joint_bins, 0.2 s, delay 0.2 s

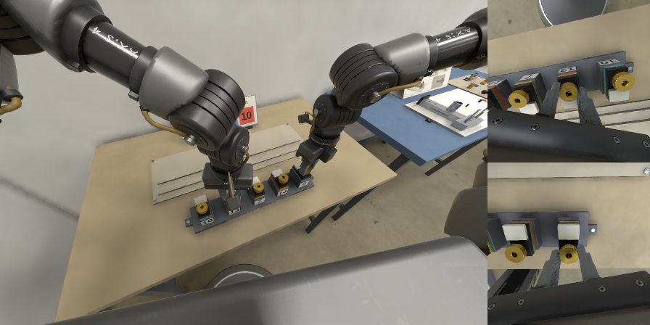R joints 125 39 -122 134 -65 13 156, 402 -266 952, 0 0 -100, 42 -91 0, 29. L joints 125 -7 -110 122 -51 17 -153, 346 -17 951, 1 -1 -100, 20 98 -1, 29. Torso joints 671. Base. Head -10 50. Camera 125 -13 1362, 63 -11 -77, -17 -99 0

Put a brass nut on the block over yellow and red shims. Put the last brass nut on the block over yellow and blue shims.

128 128 128 128 128 128 128 103 128 128 128 129 128 127 128 102 128 128 128 128 128 128
